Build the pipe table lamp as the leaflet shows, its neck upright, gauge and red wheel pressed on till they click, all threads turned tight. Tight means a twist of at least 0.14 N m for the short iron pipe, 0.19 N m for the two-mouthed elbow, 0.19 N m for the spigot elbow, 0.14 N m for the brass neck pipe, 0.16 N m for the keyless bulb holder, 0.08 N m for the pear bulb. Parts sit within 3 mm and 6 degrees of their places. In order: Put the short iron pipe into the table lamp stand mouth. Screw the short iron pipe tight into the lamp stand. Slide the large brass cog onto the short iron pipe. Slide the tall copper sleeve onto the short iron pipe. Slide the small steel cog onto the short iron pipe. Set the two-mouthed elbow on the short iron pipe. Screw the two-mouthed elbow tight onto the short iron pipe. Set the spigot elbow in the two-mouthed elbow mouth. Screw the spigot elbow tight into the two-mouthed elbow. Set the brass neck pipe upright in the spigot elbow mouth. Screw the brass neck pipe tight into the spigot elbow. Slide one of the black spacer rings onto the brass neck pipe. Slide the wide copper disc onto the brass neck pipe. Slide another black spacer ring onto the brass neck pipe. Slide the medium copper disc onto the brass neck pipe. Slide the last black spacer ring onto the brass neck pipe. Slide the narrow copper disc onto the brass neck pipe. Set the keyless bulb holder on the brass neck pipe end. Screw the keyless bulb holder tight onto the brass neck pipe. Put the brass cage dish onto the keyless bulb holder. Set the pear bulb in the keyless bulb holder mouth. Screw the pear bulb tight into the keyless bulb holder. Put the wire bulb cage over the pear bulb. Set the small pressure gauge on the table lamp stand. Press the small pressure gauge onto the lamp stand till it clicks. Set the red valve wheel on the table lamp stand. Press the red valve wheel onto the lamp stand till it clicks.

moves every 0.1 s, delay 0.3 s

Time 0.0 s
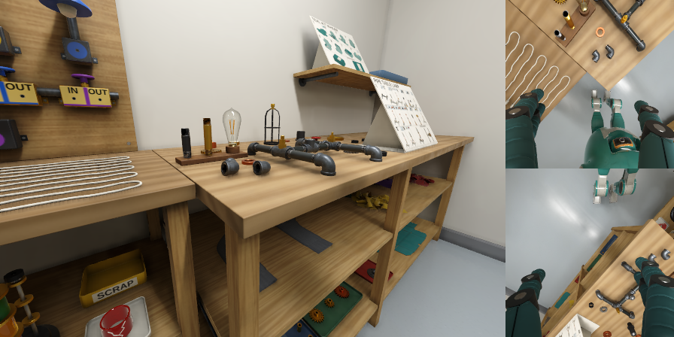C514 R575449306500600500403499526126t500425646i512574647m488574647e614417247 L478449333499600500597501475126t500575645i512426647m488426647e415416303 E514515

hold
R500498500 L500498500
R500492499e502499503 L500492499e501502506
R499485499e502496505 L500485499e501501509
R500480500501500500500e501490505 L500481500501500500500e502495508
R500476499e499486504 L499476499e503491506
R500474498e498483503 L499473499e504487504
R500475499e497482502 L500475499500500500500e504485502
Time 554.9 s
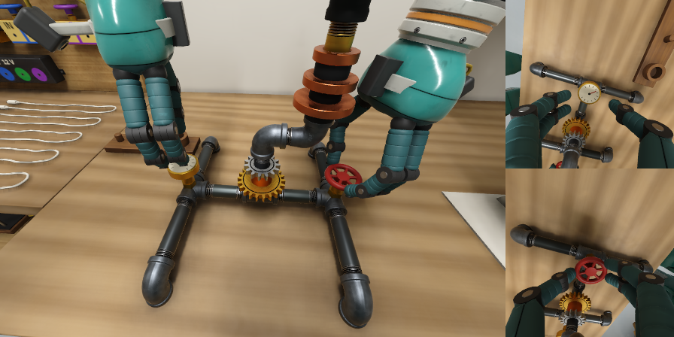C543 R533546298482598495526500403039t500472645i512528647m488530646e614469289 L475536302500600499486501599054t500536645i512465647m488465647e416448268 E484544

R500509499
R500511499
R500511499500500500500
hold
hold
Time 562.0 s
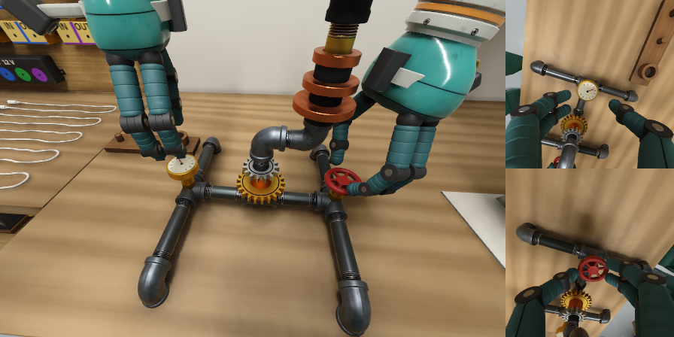C543 R533545297480598496526501404042t500472645i512532646m488531647e615468288 L475534303499600501485499599054t500536645i512465647m488465647e416447267 E484544

R498503499m500499500
R497508498i500499500
R498508498
R499505499i500497500
hold
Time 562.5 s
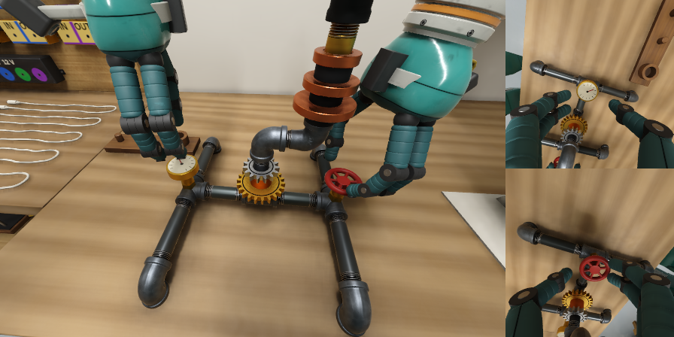C543 R532545297480598496526501404051t500466646i512535646m488533646e615469288 L475534303499600501486499599054t500536645i512465647m488465647e416447267 E484544

hold
Rt500502500i500499500m500499500
Rt500505500i500500501
Rt500505500i500500501m500499500
Rt500505500i500499500m500499500
Rt500503499i500497499m500497499
Rt500510497i500490498m500491498
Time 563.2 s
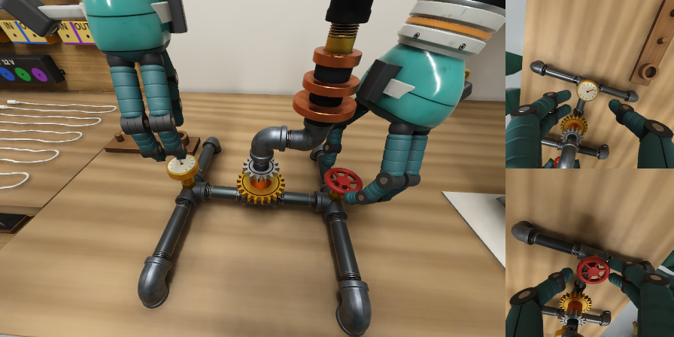C543 R532547297480598496526501404050t500468646i512535647m488535647e614470289 L475534303499600501486499599054t500536645i512465647m488465647e416447267 E484544

Rt500517494i500484497m500484497
Rt500521492i500481495m500481496
Rm500481496
Rt500521492i500480495m500479495
Rm500480496
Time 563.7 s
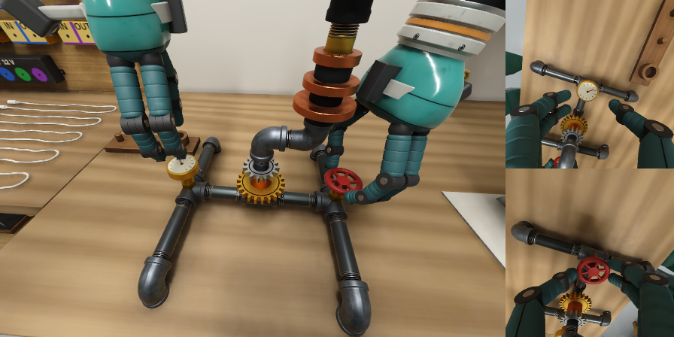C543 R532547297480598496526501404041t500475644i512532646m488533646e614470289 L475534303499600501485499599054t500536645i512465647m488465647e416447267 E484544

R499498501
R499497501
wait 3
Rt500514496i500487498m500487498
Rt500503500i500497500m500497500
Rt500499500i500501500m500501500
Rt500498500i500502500m500502500
Rt500497499i500503499m500503499
Rt500493500i500504500m500504500
Rt500490501i500506500m500505500
Rt500491501i500504500m500503500
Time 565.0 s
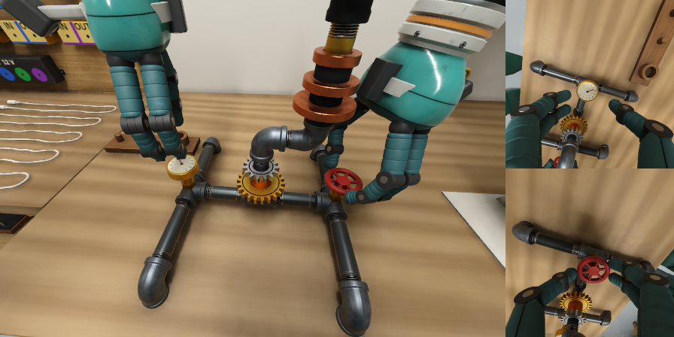C543 R532546297480598496526501404045t500473645i512535647m488536647e614470289 L475534303499600501485499599054t500536645i512465647m488465647e416447267 E484544

Ri500500499m500499500
Ri500498500
hold
Rt500499500
hold
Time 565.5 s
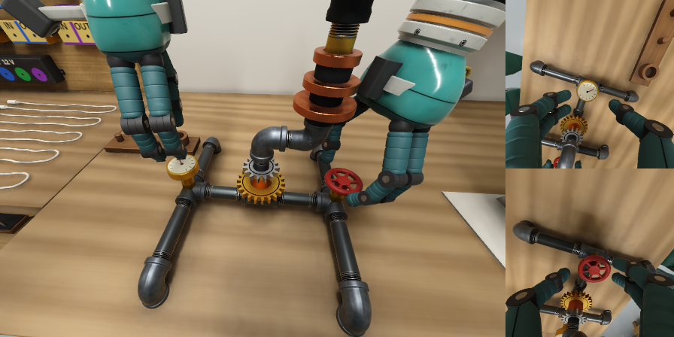C543 R531546297480598496526501404060t500462645i512539646m488540647e614470289 L475534303499600501485499599054t500536645i512465647m488465647e416447267 E484544

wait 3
R501501500
R501502500
hold
R500501499
hold
hold
R500502498
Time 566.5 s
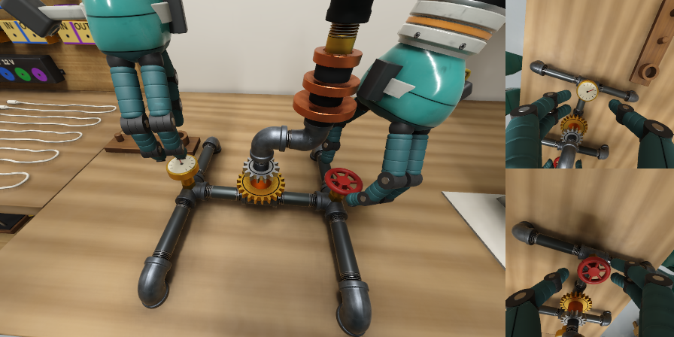C543 R532547297480598496526501404060t500461645i512538647m488538647e615470289 L475534303499600501486499599054t500536645i512465647m488465647e416447267 E484544

R501503497
R501502497
hold
hold
Rt500504500i500496500m500496500
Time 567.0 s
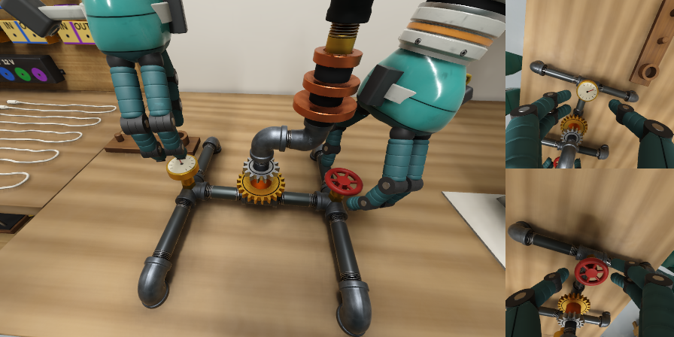C543 R532548296480598496526501404060t500461645i512538647m488538647e615471289 L475534303499600501485499599054t500536645i512465647m488465647e416447267 E484544

Rt500512500i500488500m500488500
Rt500512500i500488500m500488500
Rt500503500i500497500m500497500
Rt500510497i500493498m500493498
Rt500519494i500487496m500486496
Rt500524492i500483495m500482495
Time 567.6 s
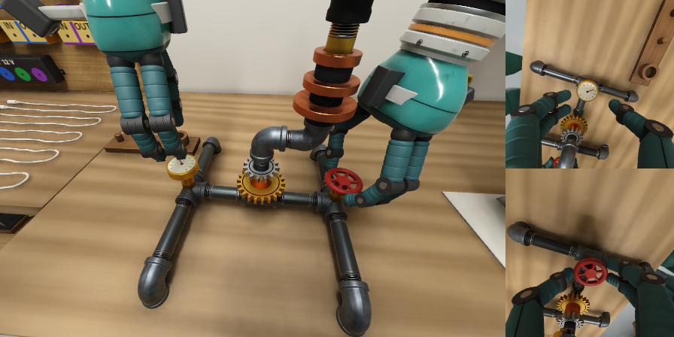C543 R532548296480598496526501404044t500469646i512530647m488530647e615471288 L475534303499600501485499599054t500536645i512465647m488465647e416447267 E484544

Rt500522492m500482495
Rt500524492i500482495m500480495
Rt500523492
hold
hold
R499498500
R500497500
R500497500
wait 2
R499499500 L491495497501499500500t500503500i500497499m500497500
R499500500t500518495i500486497m500485496 L479494494501497500500
Rt500506499i500495499m500495499 L467497490500493500500i500497500
R500498500t500499500i500501500m500501500 L459500487499491499500e468494478
R500490500t500498500i500502500m500502500 L453499486500489499500e465492473
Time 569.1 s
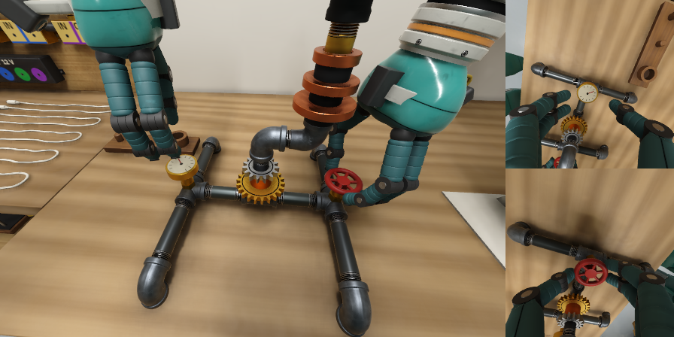C543 R532548296480598496526501404041t500471645i512529646m488530647e615471288 L473532302499600502484498599057t500538645i512464647m488464647e414446266 E484544

R500481500t500497500i500503500m500503500 L451498485500488500500e465493470
R503480503t500496500i500503500m500504500 L454499485499489500500e469496470
R507483510t500493500i500506500m500506500 L460499487499491500500e474497473
R514485521t500494500i500506500 L470499491500493500500e481498479
R521485531 L479501493499496500500e487500486
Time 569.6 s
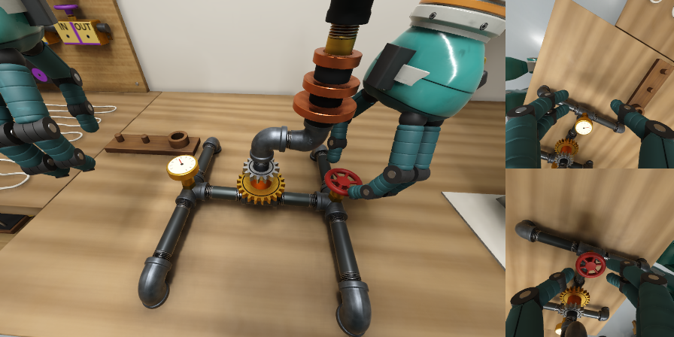C543 R532542296480598496527501404047t500468645i512532646m488533647e615468288 L449532295500600502466498594060t500539645i512462647m488462646e397443254 E484544

R526481539500502499500t500498500 L489499497
R529481543499506498500 L497499499
R529481546497519495500
R528482547497533492500t500499500
R525482546497542490500
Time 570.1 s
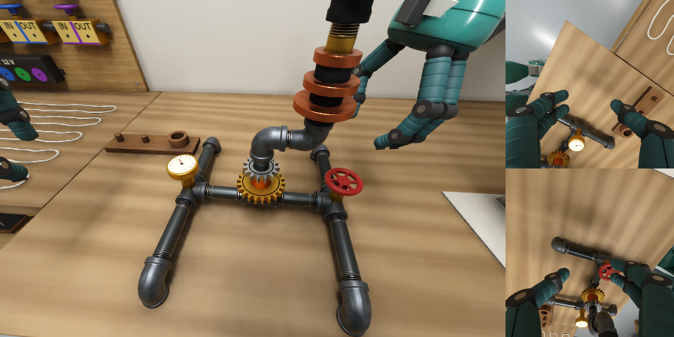C543 R542533311481598496524501403059t500462645i512538646m488538647e620461284 L437531291500600501458499591060t500539645i512462647m488462646e388442244 E484544

R525481547498544489500e485491512
R524480547500537490500
R524478547501527493500
R523480543501514496500
R520480539501505499500
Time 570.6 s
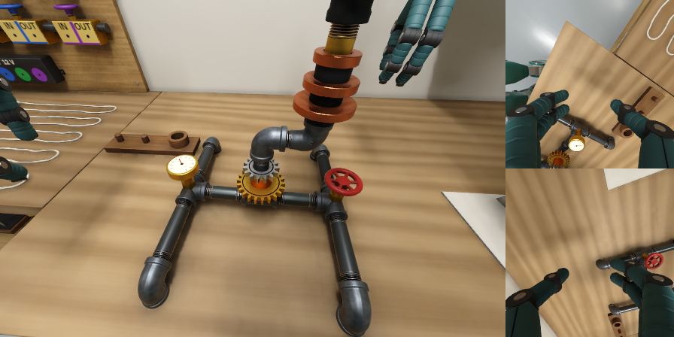C543 R558523337495600498459496409060t500461645i512538646m488538647e616457287 L437531291500600501458499591060t500539645i512462647m488462646e388442244 E484544

R515484530
R511489520
R506494510
hold
hold
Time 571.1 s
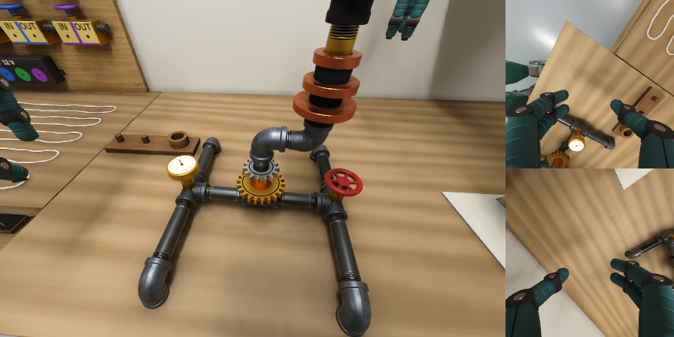C543 R569513357499600499443499418060t500461645i512538646m488538647e608455293 L437532291500600501458499591060t500539645i512462647m488462646e388442244 E484544

hold
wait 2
R500501501 L500501500
R499502501 L500502500
R499502501
hold
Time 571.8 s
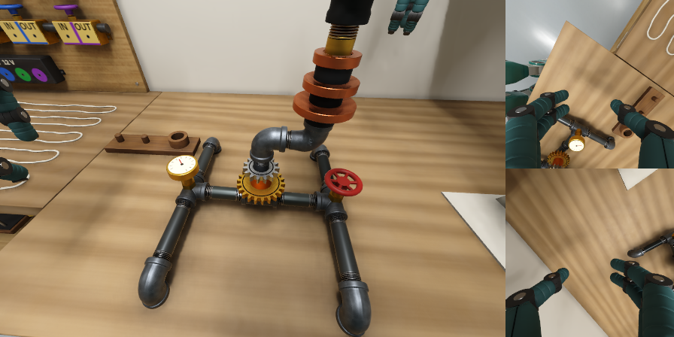C543 R570512358499600500443500418060t500461645i512538646m488538647e607454293 L437532291500600501458499591060t500539645i512462647m488462646e388442244 E484544

hold
hold
hold
hold
hold
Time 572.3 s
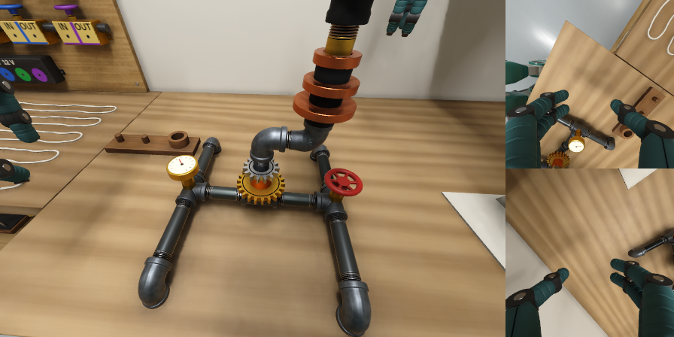C543 R569513359499600500443500418060t500461645i512538646m488538647e607455294 L437532291500600501458499591060t500539645i512462647m488462646e388442244 E484544

hold
hold
hold
hold
hold
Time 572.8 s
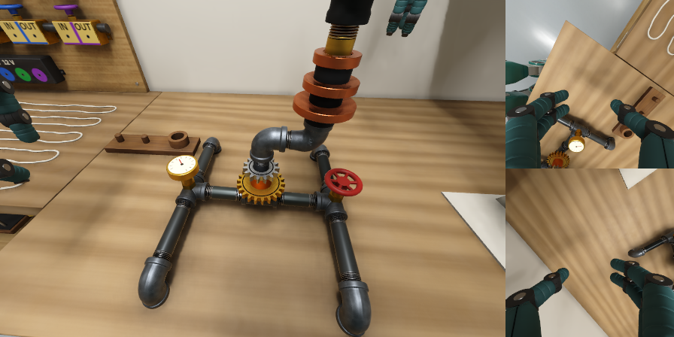C543 R569513359499600500443500418060t500461645i512538646m488538647e607455294 L437532291500600501458499591060t500539645i512462647m488462646e388442244 E484544

done
